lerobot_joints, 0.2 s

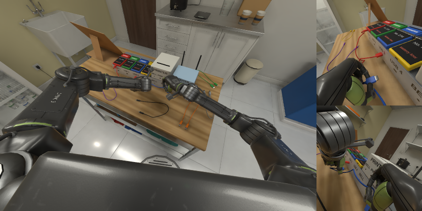R joints 47 27 -67 95 16 -32 51, 564 30 105, 33 41 -85, 76 42 50, 0, tips 18 36 106, 20 49 107, 7 45 63, -10 43 56, -22 42 51. L joints 78 25 -111 81 37 -80 154, 602 201 31, 40 -9 -91, -32 -94 -5, 3, tips 17 -33 107, 18 -58 108, 7 -46 63, -11 -43 56, -22 -42 51. Torso joints 468. Base. Head 7 57. Camera 94 9 603, 54 7 -84, 12 -99 0
{"right_j1.pos": 47.4, "right_j2.pos": 27.2, "right_j3.pos": -67.0, "right_j4.pos": 94.6, "right_j5.pos": 16.2, "right_j6.pos": -31.6, "right_j7.pos": 50.6, "right_grip.pos": 0, "right_thumb_x.pos": 18.1, "right_thumb_y.pos": 36.5, "right_thumb_z.pos": 105.9, "right_index_x.pos": 19.7, "right_index_y.pos": 48.6, "right_index_z.pos": 107.4, "right_middle_x.pos": 6.9, "right_middle_y.pos": 45.4, "right_middle_z.pos": 62.7, "right_ring_x.pos": -9.9, "right_ring_y.pos": 42.8, "right_ring_z.pos": 56.1, "right_little_x.pos": -21.9, "right_little_y.pos": 42.0, "right_little_z.pos": 51.0, "left_j1.pos": 77.6, "left_j2.pos": 25.4, "left_j3.pos": -110.9, "left_j4.pos": 81.2, "left_j5.pos": 36.7, "left_j6.pos": -80.2, "left_j7.pos": 154.0, "left_grip.pos": 3, "left_thumb_x.pos": 17.3, "left_thumb_y.pos": -33.2, "left_thumb_z.pos": 106.5, "left_index_x.pos": 18.3, "left_index_y.pos": -57.6, "left_index_z.pos": 108.3, "left_middle_x.pos": 6.6, "left_middle_y.pos": -45.5, "left_middle_z.pos": 62.5, "left_ring_x.pos": -10.5, "left_ring_y.pos": -43.1, "left_ring_z.pos": 55.7, "left_little_x.pos": -22.0, "left_little_y.pos": -42.0, "left_little_z.pos": 51.0, "t1.pos": 467.9, "forward.pos": 0.0, "left.pos": 0.0, "turn_left.pos": 0.0, "pan.pos": 7.0, "tilt.pos": 56.8}

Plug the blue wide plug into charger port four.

{"right_j1.pos": 47.4, "right_j2.pos": 27.2, "right_j3.pos": -67.0, "right_j4.pos": 94.6, "right_j5.pos": 16.2, "right_j6.pos": -31.7, "right_j7.pos": 50.6, "right_grip.pos": 0, "right_thumb_x.pos": 19.0, "right_thumb_y.pos": 46.5, "right_thumb_z.pos": 100.9, "right_index_x.pos": 21.6, "right_index_y.pos": 38.6, "right_index_z.pos": 100.4, "right_middle_x.pos": 6.9, "right_middle_y.pos": 45.0, "right_middle_z.pos": 62.7, "right_ring_x.pos": -10.0, "right_ring_y.pos": 42.9, "right_ring_z.pos": 55.7, "right_little_x.pos": -21.3, "right_little_y.pos": 41.2, "right_little_z.pos": 51.6, "left_j1.pos": 77.5, "left_j2.pos": 27.1, "left_j3.pos": -110.8, "left_j4.pos": 84.3, "left_j5.pos": 36.2, "left_j6.pos": -81.2, "left_j7.pos": 154.9, "left_grip.pos": 0, "left_thumb_x.pos": 20.8, "left_thumb_y.pos": -55.3, "left_thumb_z.pos": 93.4, "left_index_x.pos": 23.1, "left_index_y.pos": -36.9, "left_index_z.pos": 93.5, "left_middle_x.pos": 6.7, "left_middle_y.pos": -45.5, "left_middle_z.pos": 62.5, "left_ring_x.pos": -10.8, "left_ring_y.pos": -43.4, "left_ring_z.pos": 55.5, "left_little_x.pos": -21.5, "left_little_y.pos": -41.5, "left_little_z.pos": 51.6, "t1.pos": 467.9, "forward.pos": 0.0, "left.pos": -0.1, "turn_left.pos": 0.0, "pan.pos": 7.0, "tilt.pos": 56.8}
